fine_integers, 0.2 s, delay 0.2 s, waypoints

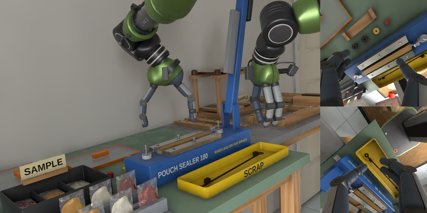R 333 -146 103, 0 0 -100, -87 50 0, 28, tips 0 -23 145, 12 22 146, -12 22 146. L 510 15 118, 0 1 -100, -65 -76 -1, 106, tips 0 63 146, 12 -61 147, -12 -60 147. Base. Camera -113 570 292, 75 -64 -17, -66 -75 -9
33295,-14557,10250,-15720,27187,-3,2819,0,-2333,14510,1151,2201,14645,-1152,2192,14630,50992,1537,11815,-29438,10809,13,10598,0,6261,14592,1151,-6072,14695,-1152,-6022,14688,0,0,0

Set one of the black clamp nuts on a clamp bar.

33339,-14519,10176,-15720,27186,2,2862,0,-2381,14561,1152,2237,14655,-1152,2228,14639,51970,1744,11615,-30451,6948,-25,7132,0,4382,14551,1152,-4065,14637,-1151,-4009,14627,26,-11,0
